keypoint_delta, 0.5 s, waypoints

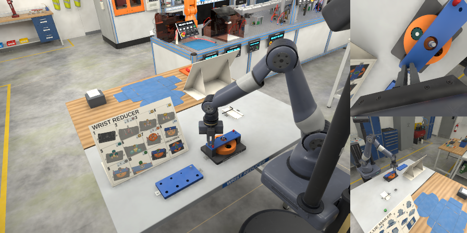R 116 751 861, 1 100 1, 100 -1 -8, 9. Base. Camera 834, -4 56 83, 100 8 0

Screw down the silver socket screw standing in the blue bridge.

R501500500487499510513499490 B500500500
